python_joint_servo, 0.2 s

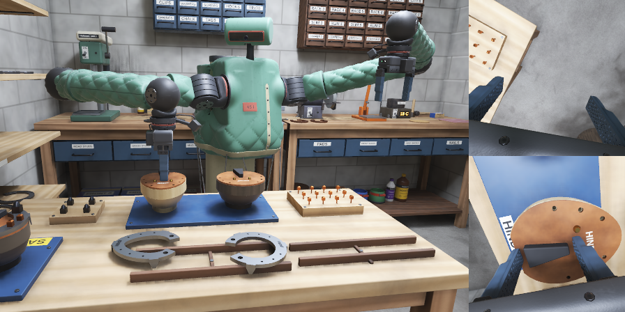R joints 123 83 -122 116 -87 89 -42, 609 -548 934, -1 -1 -100, 96 -27 -1, 66. L joints 111 42 -92 104 -72 98 -117, 734 147 1141, 0 0 -100, 0 100 0, 110. Torso joints 572. Base. Camera 1479 -758 1198, -87 42 -24, 43 90 2
right.servo_j([2.150, 1.457, -2.136, 2.033, -1.517, 1.558, -0.737])
right.gripper.move(0.066)
left.servo_j([1.940, 0.726, -1.606, 1.813, -1.256, 1.705, -2.039])
left.gripper.move(0.110)
torso.move(0.572)
base.move(0.000, 0.000, 0.000)

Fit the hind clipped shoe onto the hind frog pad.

right.servo_j([2.151, 1.455, -2.134, 2.028, -1.513, 1.561, -0.731])
